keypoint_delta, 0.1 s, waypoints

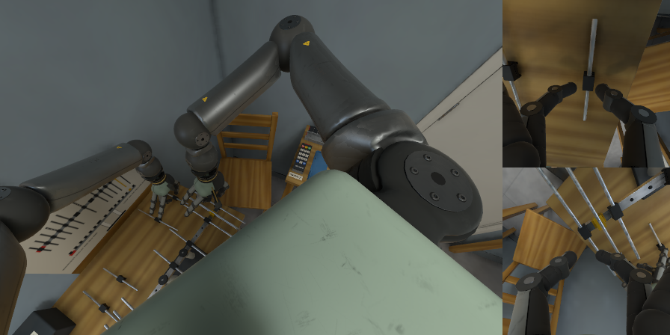R -133 565 237, -6 100 -3, -87 -7 -49, 23, tips 0 -21 145, 23 103 129, 0 20 146, -23 103 129. L -360 721 305, -2 100 -5, 42 6 91, 23, tips 0 21 145, 23 -102 129, 0 -20 146, -23 -103 129. Base. Camera 760, 0 84 54, 100 0 0

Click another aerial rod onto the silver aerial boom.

R500500501506500500498500497t500500500i500500500m500500500r500500500 L501507498497499498501499506t500498500i500500500m500501500r500501501 B500500500
